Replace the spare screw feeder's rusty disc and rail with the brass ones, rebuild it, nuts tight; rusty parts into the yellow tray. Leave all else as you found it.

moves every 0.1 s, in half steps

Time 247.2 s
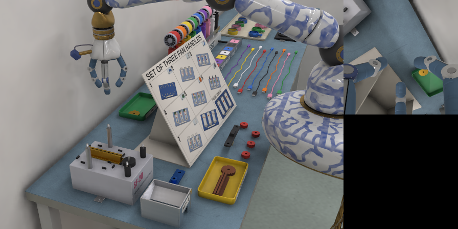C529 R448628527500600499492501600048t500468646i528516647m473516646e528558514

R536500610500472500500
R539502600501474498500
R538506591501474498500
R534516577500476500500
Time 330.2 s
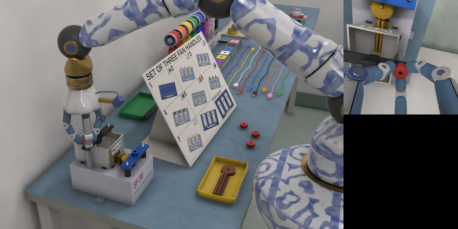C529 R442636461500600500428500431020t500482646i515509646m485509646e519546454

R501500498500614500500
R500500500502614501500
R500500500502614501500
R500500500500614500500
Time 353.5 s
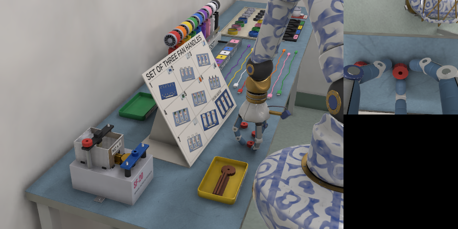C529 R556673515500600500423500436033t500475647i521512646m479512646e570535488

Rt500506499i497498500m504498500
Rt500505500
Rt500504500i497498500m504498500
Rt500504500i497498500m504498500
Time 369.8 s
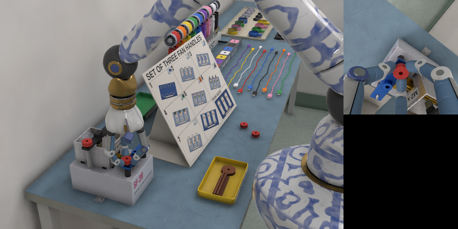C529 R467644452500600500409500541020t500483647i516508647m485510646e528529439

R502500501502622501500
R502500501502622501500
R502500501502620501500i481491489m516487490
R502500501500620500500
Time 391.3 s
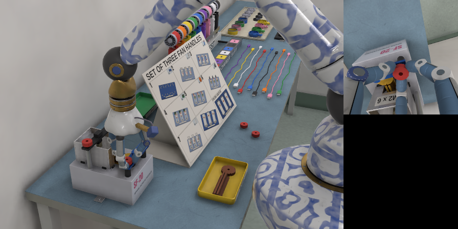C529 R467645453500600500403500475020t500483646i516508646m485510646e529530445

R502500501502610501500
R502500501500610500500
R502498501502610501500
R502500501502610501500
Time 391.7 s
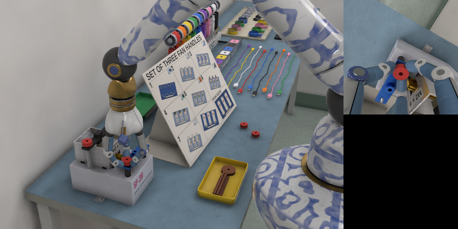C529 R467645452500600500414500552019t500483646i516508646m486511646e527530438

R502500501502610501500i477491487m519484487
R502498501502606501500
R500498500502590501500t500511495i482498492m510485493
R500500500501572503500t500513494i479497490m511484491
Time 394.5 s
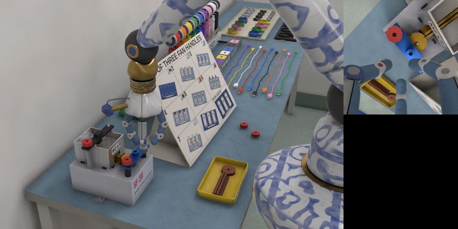C529 R480638463499600500499500600032t500476646i521511646m479513646e533524432

R589496571499448497500
R589498571499446497500
R591498572500446500500
R591500572500446500500
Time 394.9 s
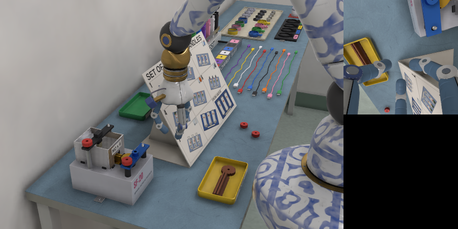C529 R499638478499600500461499592033t500475646i521511646m479513647e543519441

R592500570499446497500
R589500571499446497500
R589500571501446498500
R589500571501446498500
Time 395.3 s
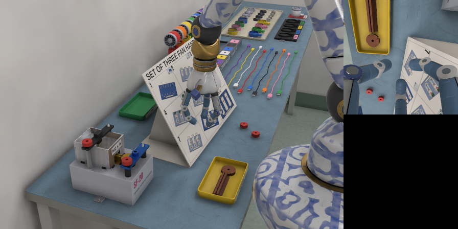C529 R518638493499600500429499571033t500475646i521511646m479513647e553516450

R589500571501446498500
R589500571499446497500
R589498571501446498500
R589498571500444500500
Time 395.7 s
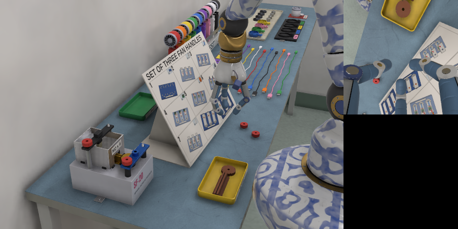C529 R536638507499600500408499538033t500475646i521511646m479513647e561516458

R589500571500446500500
R583506565501450498500
R573512558501454498500
R562524549501458498500
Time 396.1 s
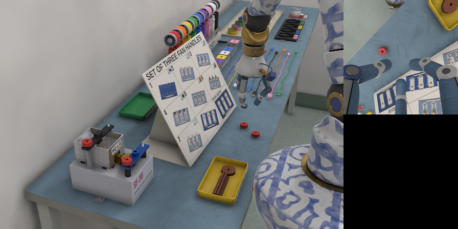C529 R553639521499600500400499504033t500475646i521511646m479513647e569518466

R556536544501462498500
R545550535500462500500
R535562528500462500500
R523576517500460500500
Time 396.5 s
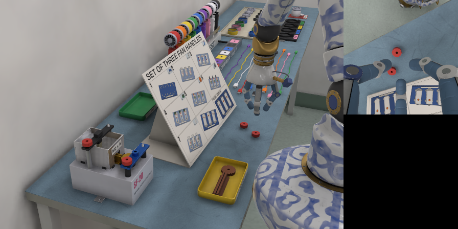C529 R562651528500600499403500476033t500475646i521511646m479513647e573524477

R515584510503458499500
R507580504503460499500
R502568501502468501500
R498540499500482500500
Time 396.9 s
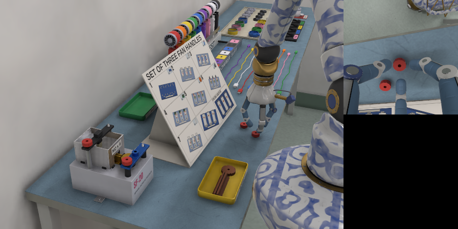C529 R563666529500600500412500452033t500475646i521511646m479513647e575534488

R500514500500494500500
hold
hold
R499510502
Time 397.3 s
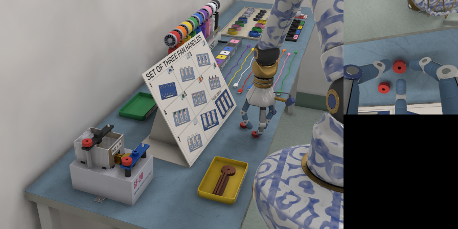C529 R563667529500600500413500451033t500475646i521511646m479513647e575535489

R497520505
R497526505
R499524502
R501514498
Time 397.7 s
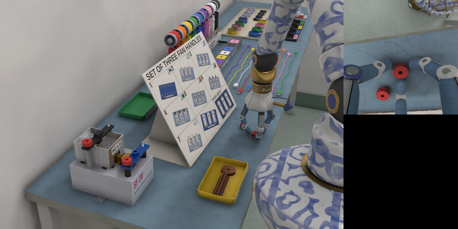C529 R562672530500600500413500452033t500475646i521511646m479513647e574539492

hold
R500500500
hold
Rt500502500i498500500m502498500
Rt500504500i496499500m504497500
R500498500i497499501
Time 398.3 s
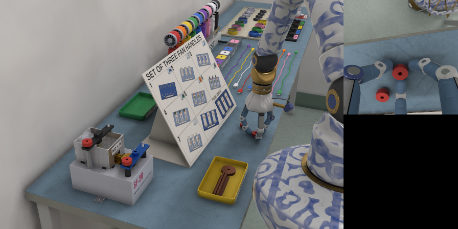C529 R562672529500600500413500452028t500478646i519511646m481511647e574539492

Rt500504501i497498501m504497500
Rt500504500i496498500m504497500
Rt500504500i495497500m504497500
Rt500501500i499499500m501500500
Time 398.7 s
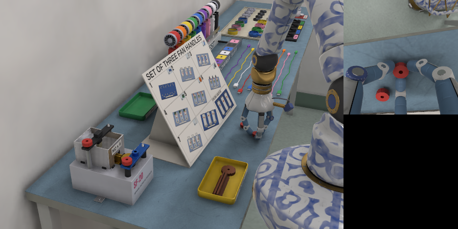C529 R562672530500600500413500452023t500481647i517510647m484509647e574539492

Rt500504498i494496497m506497497
Rt500509496i489494494m511494494
Rt500512495i485492492m515491492
Rt500511495i486492492m514492492
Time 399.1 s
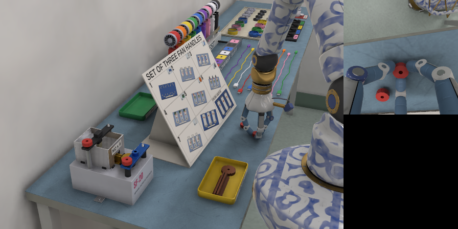C529 R562672529500600500413500452020t500482646i516509647m485509646e574539492

hold
hold
Ri487493493m513492493
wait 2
R500482500500496500500
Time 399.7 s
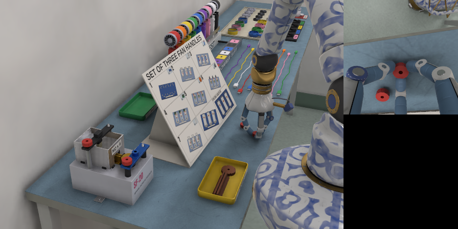C529 R562672530500600500413500452020t500482646i516509646m485509646e574539492

R500460500500490500500
R500434500500480500500
R498418499500470500500e513448455
R494412494500466500500
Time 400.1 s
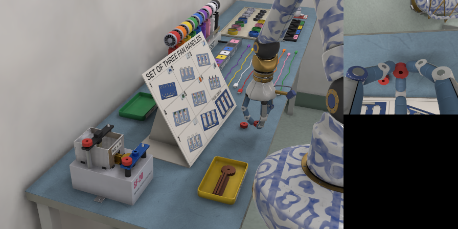C529 R562660529500600500420500440020t500482646i516509646m485509646e576531485

R489416487500468500500
R482428479500470500500
R476438473498472499500
R467450464498472499500
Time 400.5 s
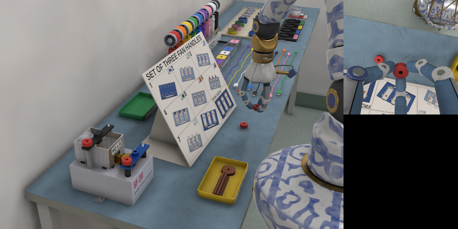C529 R559645525500600501435501424020t500482646i516509646m485509646e578522475

R460462456497472501500
R453474448499472502500
R445484441500470500500
R436492429500464500500
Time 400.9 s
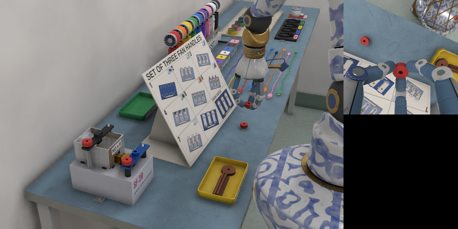C529 R549639515500600501452501412020t500482646i516509646m485509646e576517466

R429496421498460499500
R421500419497458501500
R416500423499458502500
R411500429499458502500
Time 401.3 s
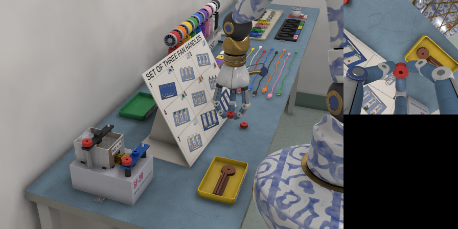C529 R534638498500600501480501402020t500482646i516509646m485509646e571514460

R408500435500458500500
R403500443498458499500
R398500450497458501500
R396500458499458502500
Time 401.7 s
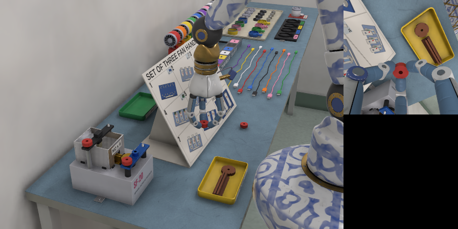C529 R514638486501600500511500401020t500482646i516509646m485509646e562517460

R393500463499458502500
R391500466499458502500
R392502469499458502500
R397504472502460501500
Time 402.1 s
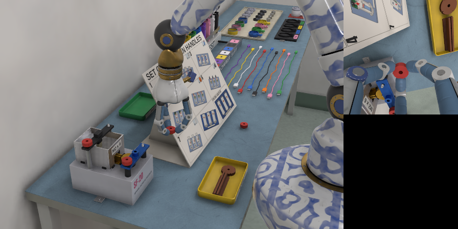C529 R491638478501600500540500409020t500482646i516509646m485509646e551523464

R406506472502462501500
R430510478499472502500
R457514488499482502500
R480510496
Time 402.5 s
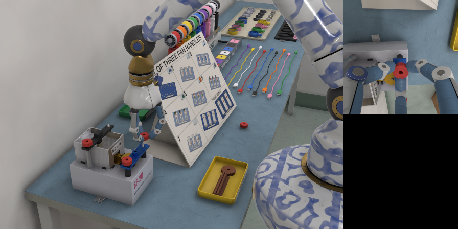C529 R476640474501600500559499419020t500482646i516509646m485509646e541531466

hold
R502498501501500503500
hold
hold
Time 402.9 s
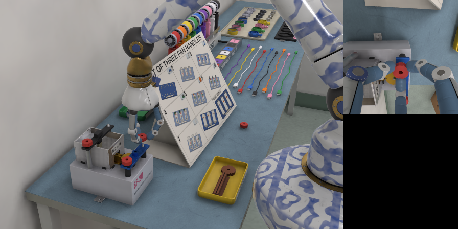C529 R475641474500600500560501420020t500482646i516509646m485509646e541531466

R502502496
R503504495m512491493
R502506496
R501506498
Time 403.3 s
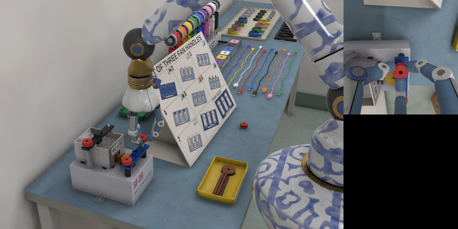C529 R476642473499600500560501420020t500482646i516509646m485508646e541531466

R500510500
R500514500
hold
R500504500
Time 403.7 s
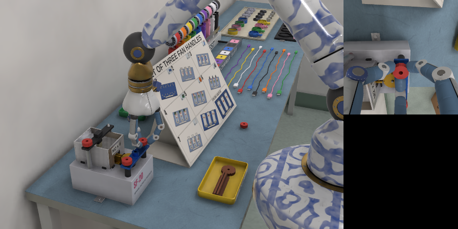C529 R476644473499600500560501420020t500482646i515509646m484508646e540532466

hold
hold
R500502500500548500500t500512494i486491492m515491491
R500502500500596500500t500513494i484490491m517490490
R500502500500618500500
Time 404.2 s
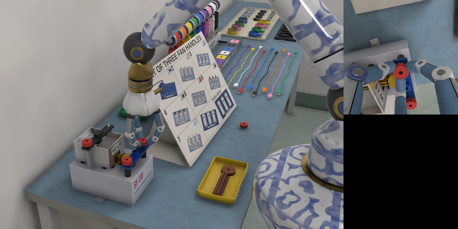C529 R476644473499600500531501405020t500482646i516509646m485509646e539531464

R500502500500620500500
R500502500500622500500i483491491
R500502500500622500500
R500502500500622500500
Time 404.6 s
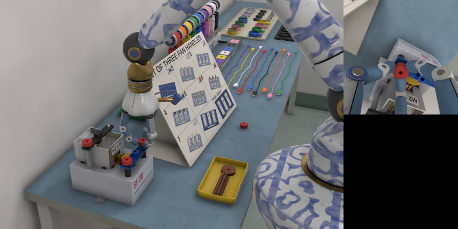C529 R476644473500600500449500414020t500482646i516509646m485509646e536529457

R500502500500622500500
R500502500500622500500
R500504500500622500500
R500504500500620500500
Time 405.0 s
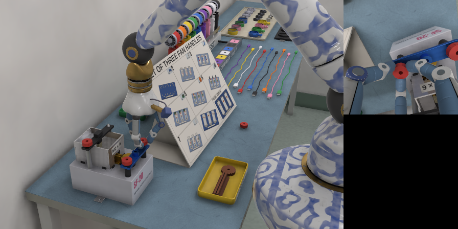C529 R475644473500600500401500483020t500482646i516509646m485509646e533529450

R500502500502620501500
R500502500502622501500
R500504500502622501500
R498504499500622500500
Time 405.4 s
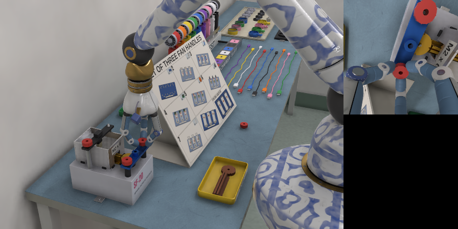C529 R476644473500600500423500564020t500482646i516509646m485509646e530529444

R498502499501622503500
R498502499501622503500
R498502499502622501500
R498504499502622501500
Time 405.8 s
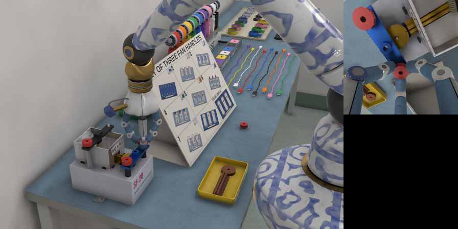C529 R476644473500600500498500600020t500482646i516509646m485509646e527530437

R498502499502620501500i483492491m516488490
R497502501502620501500
R497504501502622501500
R497502501501622503500
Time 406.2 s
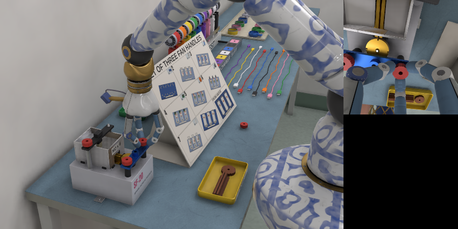C529 R475644473500600500575500566020t500482646i515509646m484508646e523533430

R498502499501622503500
R498502499502622501500
R498502499502614501500
R497498501502574501500
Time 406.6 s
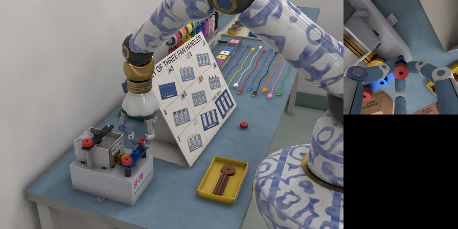C529 R475644473500600500600500498020t500482646i515510646m484508646e520536423

R497494501
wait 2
R500500500i484490491m517490490
hold
R500498500
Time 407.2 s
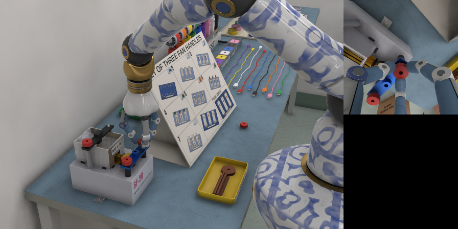C529 R475644473500600501597500476020t500482646i515510646m484509646e520537422

hold
Rt500511495i486491493m515491492
Rt500505498i494496497m506496497
R499496502t500499500i500501500m499500500
Rt500499500i501501500
R497496501500496500500t500498500i501501500m499501500
R500498500498462499500t500498500i502500500m499501500
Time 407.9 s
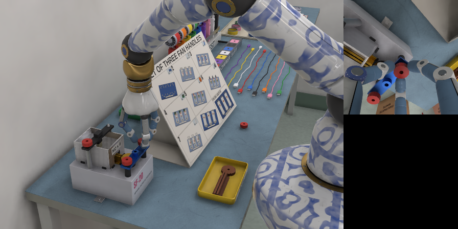C529 R475643473500600500598500479025t500480646i517511647m482510647e520537422

R500500500498420499500i502500499m499501499
R500500500498394499500
R500500500498386499500
R500500500500384500500i501501500m499500500
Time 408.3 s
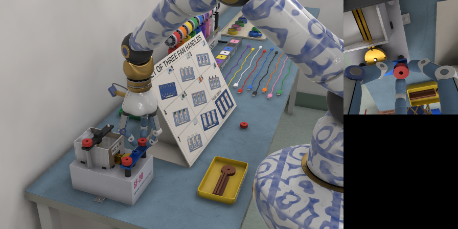C529 R475644473500600500586500552027t500479646i519511646m481511646e522533428

R502500501500384500500t500499500
R502500501498384499500
R500500500499384497500
R500500500499386497500t500499500m500501500
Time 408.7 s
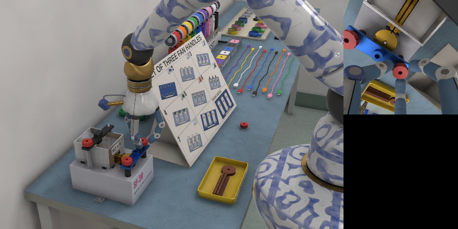C529 R475644473500600501519499598028t500478646i519512646m481511646e526531434

R500500500498386499500
R500500500498384499500
R500500500498384499500
R500500500498386499500
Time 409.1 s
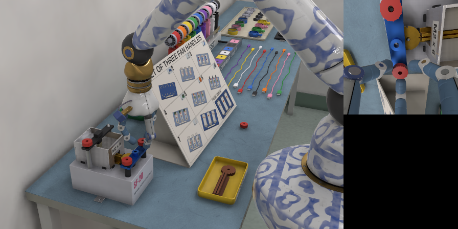C529 R475644473500600500440500580029t500477646i519512646m481511646e529529441

R500500500498386499500
R500500500498384499500
R500500500500384500500
R502500501500386500500
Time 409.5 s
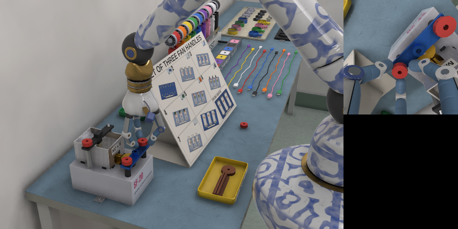C529 R475644473500600501401500510029t500477646i519512646m481511646e532529448

R502500501498386499500
R500500500498384499500
R500500500498384499500
R500500500500384500500
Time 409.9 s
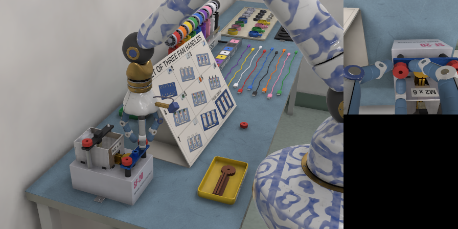C529 R475644473500600500419500441029t500477646i519512646m481511646e535529455

R500500500500386500500
R500500500500386500500
R500500500500386500500e510506524
R500500500500384500500
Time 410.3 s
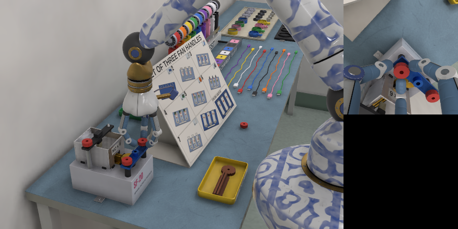C529 R475644473500600500499500400029t500477646i519512646m481511646e537530461

R501500498500384500500
R500500500500384500500
R500500500500388500500
R500500500500422500500
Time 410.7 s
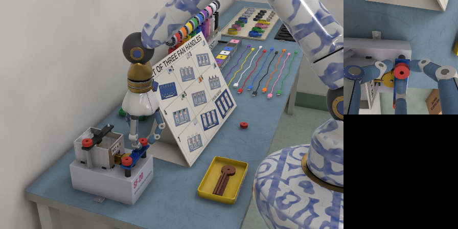C529 R475644473500600500571500430029t500477646i519512646m481511646e540532467

R500500500500466500500
hold
hold
R502500501t500501500i500499500
Rt500504500i497497500m503498500
